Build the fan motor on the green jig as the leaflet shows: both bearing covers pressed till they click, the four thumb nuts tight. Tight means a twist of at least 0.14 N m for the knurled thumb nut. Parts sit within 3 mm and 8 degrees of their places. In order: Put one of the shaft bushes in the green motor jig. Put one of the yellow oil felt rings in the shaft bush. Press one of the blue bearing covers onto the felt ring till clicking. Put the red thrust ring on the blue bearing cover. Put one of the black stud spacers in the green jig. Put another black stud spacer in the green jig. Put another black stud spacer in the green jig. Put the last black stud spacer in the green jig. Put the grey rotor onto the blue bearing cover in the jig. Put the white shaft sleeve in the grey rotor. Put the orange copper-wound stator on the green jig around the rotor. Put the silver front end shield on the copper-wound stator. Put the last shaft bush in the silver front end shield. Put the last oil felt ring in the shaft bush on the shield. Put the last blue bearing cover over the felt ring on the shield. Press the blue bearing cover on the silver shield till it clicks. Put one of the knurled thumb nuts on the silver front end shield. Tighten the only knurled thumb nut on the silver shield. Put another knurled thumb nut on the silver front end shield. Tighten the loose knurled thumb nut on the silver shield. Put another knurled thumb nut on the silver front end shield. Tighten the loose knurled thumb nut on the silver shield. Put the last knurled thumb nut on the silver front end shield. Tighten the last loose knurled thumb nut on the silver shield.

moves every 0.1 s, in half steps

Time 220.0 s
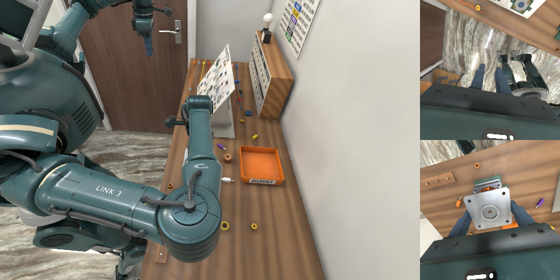C546 R498634354500600500504500600083e499575279 L446593454500600500511500401024e382562484

hold
hold
R500508500
R500514500
R500514500
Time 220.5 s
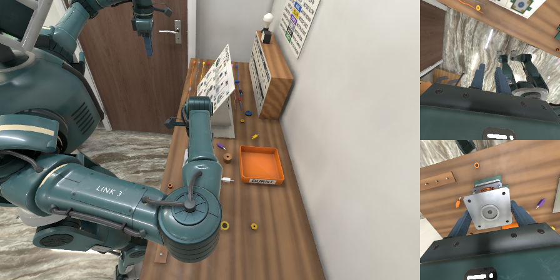C546 R498636354500600500504500600083e499575280 L446593454500600500511500401024e382562484

R498514500e500496502
R498526500e500502502
R500536500
R500544498
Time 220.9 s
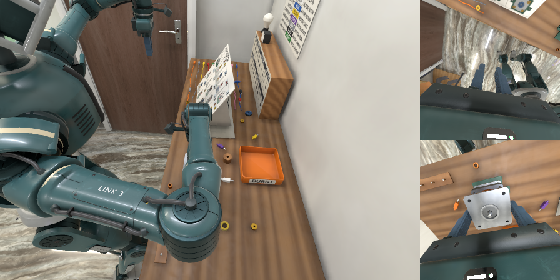C546 R498642354500600500504500600083e499577280 L446593454500600500511500401024e382564483

R500544498
R500534500
R500520500
hold
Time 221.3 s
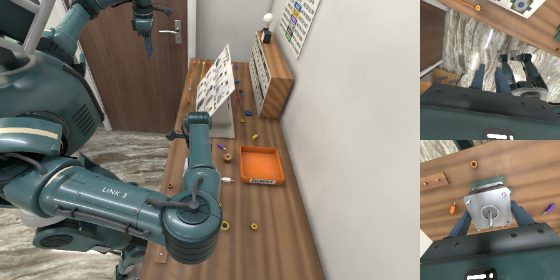C546 R498648354500600500504500600083e499580280 L446593454501600500511500401024e382563483

hold
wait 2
R500496500
R500482500
R500468500
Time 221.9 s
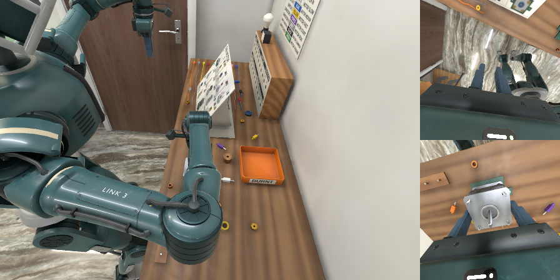C546 R499646354500600500504500600083e499579280 L446593454500600500512500401024e382564483

R500462500
R500464500
R500466500
R500466500
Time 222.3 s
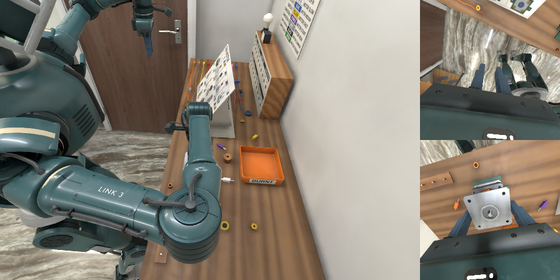C546 R498639354500600500504500600083e499576280 L446593454500600500511500401024e382563483

R500468500
R500480500
hold
R500500500
hold
